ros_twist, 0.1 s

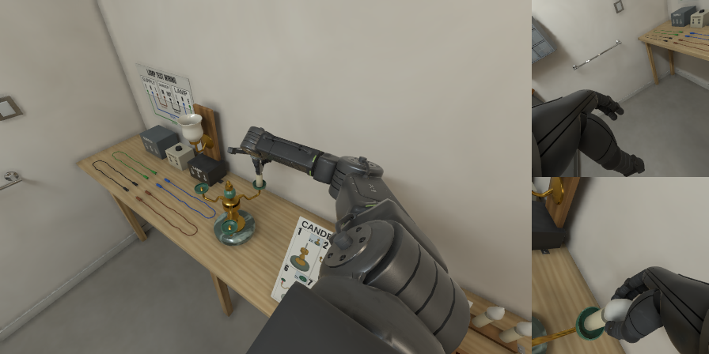R 518 -572 1062, 0 1 -100, 43 -90 -1, 23, tips 11 18 104, 20 54 106, 5 54 106, -8 34 48, -18 34 44. L 403 299 1098, 0 -27 -96, -100 -1 0, 65, tips 13 -1 104, 20 -78 106, 5 -78 105, -8 -34 55, -18 -33 50. Base. Head -53 41. Camera 103 -69 1595, 46 -60 -66, -79 -61 0

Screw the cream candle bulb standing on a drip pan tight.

right_twist: {linear: {x: 0.003, y: 0.002, z: 0.001}, angular: {x: 0.01, y: 0.06, z: 1.71}}
right_gripper: {position: 0.025}
right_thumb: {thumb_x: 0.004, thumb_y: -0.012, thumb_z: 0.001}
right_index: {index_x: 0.007, index_y: 0.013, index_z: 0.001}
right_middle: {middle_x: -0.005, middle_y: 0.009, middle_z: 0.001}
right_ring: {ring_x: 0.000, ring_y: 0.000, ring_z: 0.000}
right_little: {little_x: 0.000, little_y: 0.000, little_z: 0.000}
left_twist: {linear: {x: 0.000, y: 0.000, z: 0.000}, angular: {x: 0.00, y: 0.00, z: 0.00}}
left_gripper: {position: 0.065}
left_thumb: {thumb_x: 0.000, thumb_y: 0.000, thumb_z: 0.000}
left_index: {index_x: 0.000, index_y: 0.000, index_z: 0.000}
left_middle: {middle_x: 0.000, middle_y: 0.000, middle_z: 0.000}
left_ring: {ring_x: 0.000, ring_y: 0.000, ring_z: 0.000}
left_little: {little_x: 0.000, little_y: 0.000, little_z: 0.000}
cmd_vel: {linear: {x: 0.000, y: 0.000}, angular: {z: 0.00}}
head: {pan: 0.00, tilt: 0.00}
